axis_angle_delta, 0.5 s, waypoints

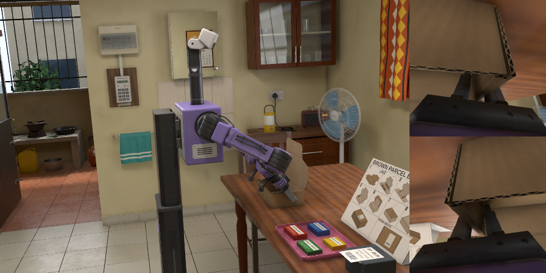R 472 -75 798, 57 -9 -82, 4 100 -8, 30. L 480 171 791, 58 6 -81, 1 100 9, 30. Base. Camera -239 -1903 1476, 16 97 -18, 98 -17 -6

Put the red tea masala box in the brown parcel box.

right position: -3.0 -0.6 8.7; rotation: -0.15 -0.99 0.04 1.0
left position: -3.1 0.1 9.3; rotation: -0.91 0.35 -0.22 2.3
